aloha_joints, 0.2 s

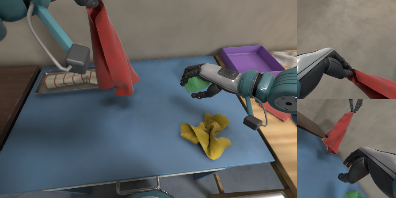R joints 17 54 -8 142 57 -51 12, 441 -163 931, 32 36 -88, 67 57 47, 34, tips 15 23 124, 21 71 125, 4 72 125. L joints 128 38 -85 139 38 -83 69, 492 58 1166, 74 0 -67, -58 50 -65, 0, tips 14 -36 126, 21 -50 126, 4 -51 126. Torso joints 219. Base. Head -6 54. Camera 178 -7 1262, 58 -6 -81, -10 -99 0
[2.238, 0.659, -1.488, 2.424, 0.655, -1.454, 1.209, 0.00, 0.014, -0.036, 0.126, 0.021, -0.050, 0.126, 0.004, -0.051, 0.126, 0.289, 0.950, -0.136, 2.484, 0.998, -0.892, 0.206, 0.35, 0.015, 0.023, 0.124, 0.021, 0.071, 0.125, 0.004, 0.072, 0.125, 0.219, 0.000, 0.000, 0.000, -0.100, 0.948]

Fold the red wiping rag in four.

[2.238, 0.659, -1.488, 2.424, 0.655, -1.454, 1.209, 0.00, 0.017, -0.057, 0.118, 0.020, -0.039, 0.121, 0.005, -0.046, 0.123, 0.289, 0.950, -0.136, 2.484, 0.998, -0.892, 0.206, 0.35, 0.015, 0.023, 0.124, 0.021, 0.071, 0.125, 0.004, 0.072, 0.125, 0.219, 0.000, 0.000, 0.000, -0.100, 0.948]
